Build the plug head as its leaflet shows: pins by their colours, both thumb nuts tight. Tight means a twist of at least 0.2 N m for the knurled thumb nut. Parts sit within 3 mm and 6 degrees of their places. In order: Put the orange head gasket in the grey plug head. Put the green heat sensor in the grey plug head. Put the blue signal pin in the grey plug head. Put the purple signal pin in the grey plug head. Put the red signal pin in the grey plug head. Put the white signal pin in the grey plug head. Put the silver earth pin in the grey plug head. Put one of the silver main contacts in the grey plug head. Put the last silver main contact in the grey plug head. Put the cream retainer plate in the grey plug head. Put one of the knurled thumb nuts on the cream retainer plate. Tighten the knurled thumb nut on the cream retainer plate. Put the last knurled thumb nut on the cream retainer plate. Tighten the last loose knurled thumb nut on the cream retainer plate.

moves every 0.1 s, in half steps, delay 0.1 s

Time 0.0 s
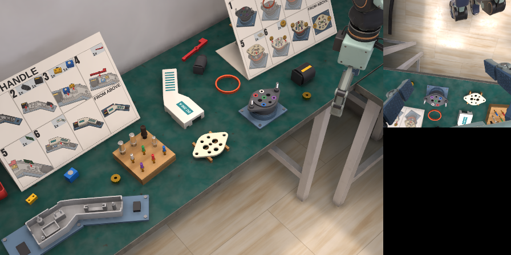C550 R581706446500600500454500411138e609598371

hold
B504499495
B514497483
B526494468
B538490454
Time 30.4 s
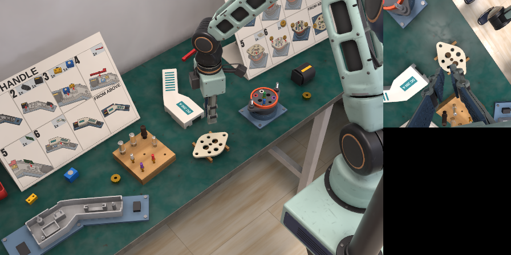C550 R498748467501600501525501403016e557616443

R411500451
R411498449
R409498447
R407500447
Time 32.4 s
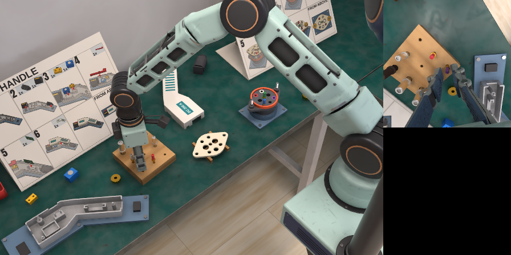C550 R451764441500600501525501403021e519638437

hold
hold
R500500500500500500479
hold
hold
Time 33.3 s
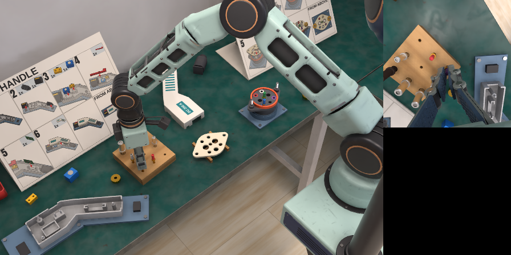C550 R451764441500600501525501403007e519638437

hold
R500496500
R500478500
R500454498
R502424500
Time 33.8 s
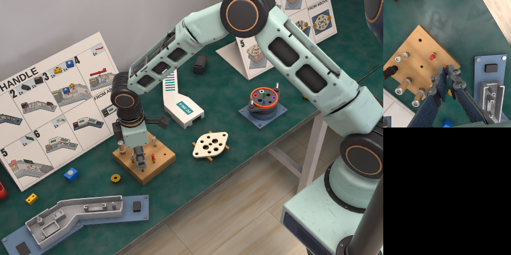C550 R451762441500600501525501403007e520637437

R508406506
R532410520e554450503
R558432533498500498500
R579460547
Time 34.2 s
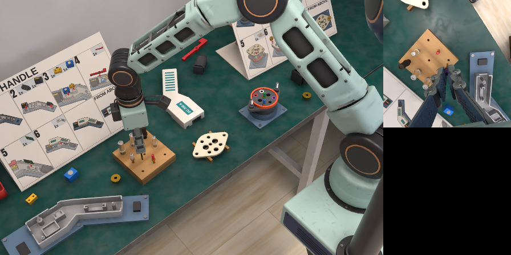C550 R452746442499600501525502403007e529627436

R589482553
R595496555
R595498555
R595498557
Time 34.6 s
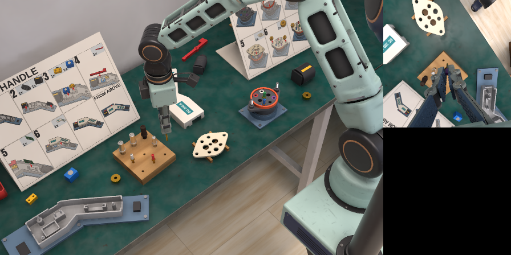C550 R472739454499600500525501403007e544618438

R595498559
R595498561
R595498561
R595500561
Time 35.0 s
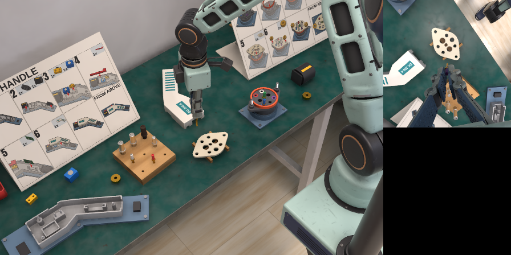C550 R493738466499600500525501403007e557613439

R593502559
R595500559
R595498557e552496507
R595500555
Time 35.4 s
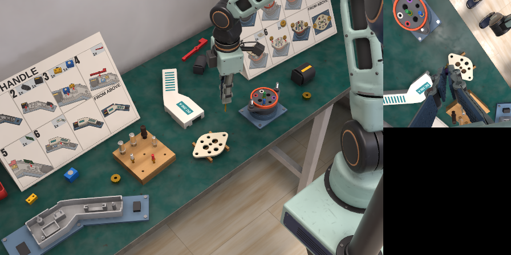C550 R514738480499600500525500403007e568611440

R595500553
R593500555
R591502555
R585514549
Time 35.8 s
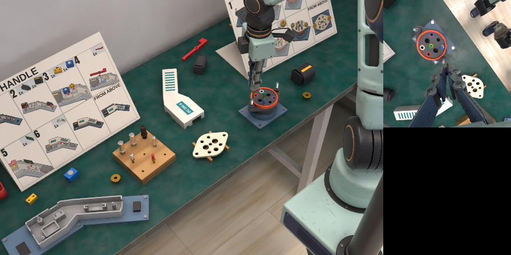C550 R535738492499600500525500403007e579611442

R571528541
R540542524
R514546508
R502530500
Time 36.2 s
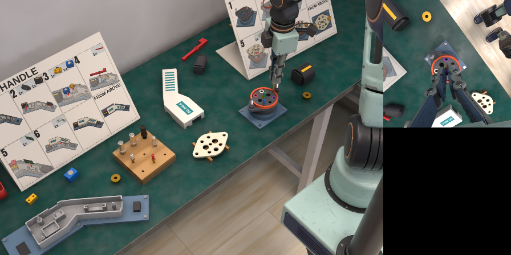C550 R550744500499600500525500403007e586614447

hold
hold
hold
hold
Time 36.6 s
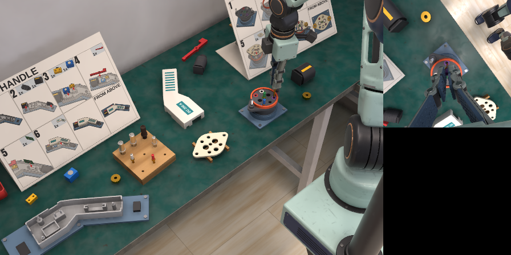C550 R550748500500600500525500403007e585616448

R500502500
R502502502
R502506502
R502508502
R502508502
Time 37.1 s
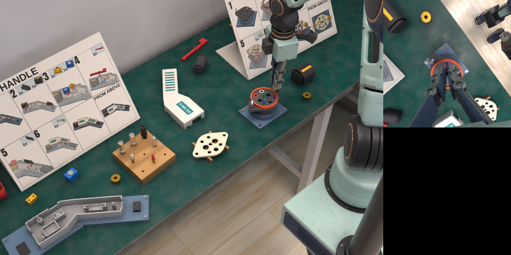C550 R550749500500600500525500403007e585616449

R502508500
R500510498
R500510498
hold
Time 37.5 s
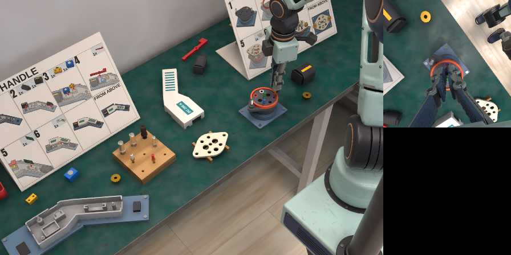C550 R550751500500600501525501403007e585617450

hold
hold
R502516502
R502530502
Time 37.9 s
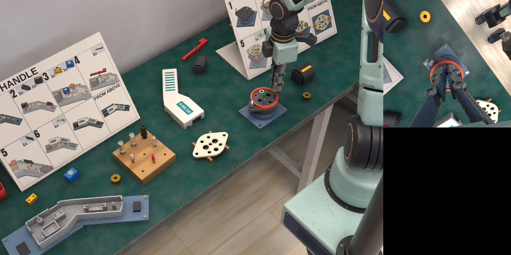C550 R550751500500600501525501403007e585617450

R500536502
R500532500
R500520500
R502508500500500500515
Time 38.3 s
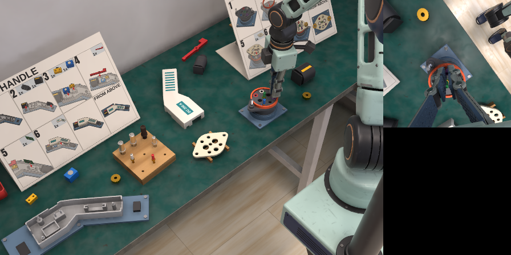C550 R550758501500600500525500403007e584621454

R502502500500500500505
hold
hold
R498494500
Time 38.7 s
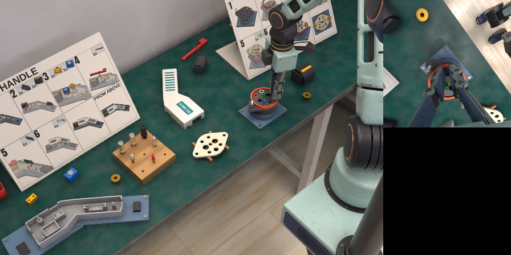C550 R551759501500600500525500403012e584621455

R498472500
R494448496
R468446478500500500504
R436462461
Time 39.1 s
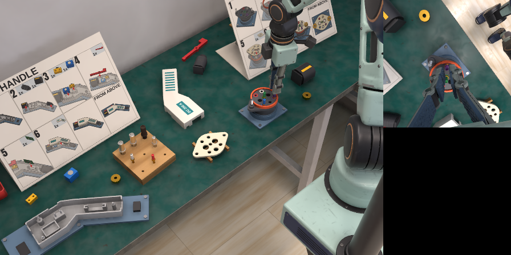C550 R550753500500600500525500403012e584618451

R411482451
R405496449e456498495
R407504449
R409504451
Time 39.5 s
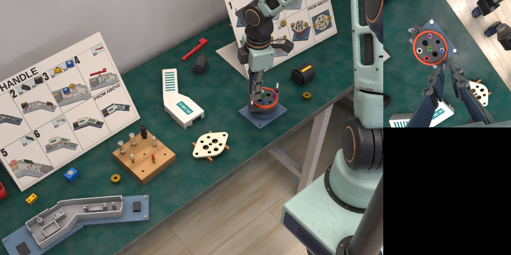C550 R530748489500600501525501403016e576615447

R409502449
R409502447
R409502445
R411502447500500502505
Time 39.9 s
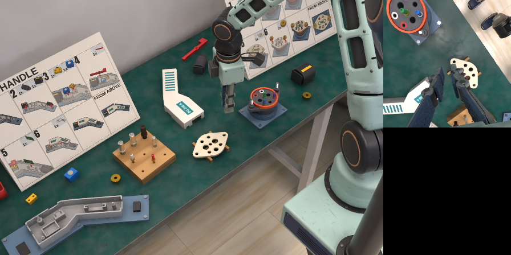C550 R510748478500600500525500403016e564615445

R409502449
R409502451
R407504447
R407504447
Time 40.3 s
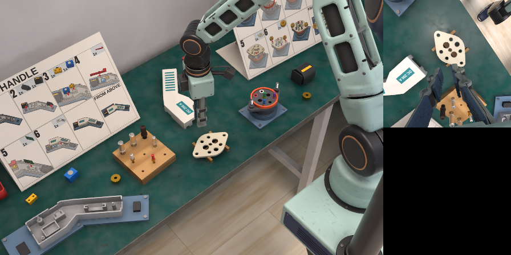C550 R490749466500600501525501403021e552618443

R407502447
R407502445
R409506447
R415512453
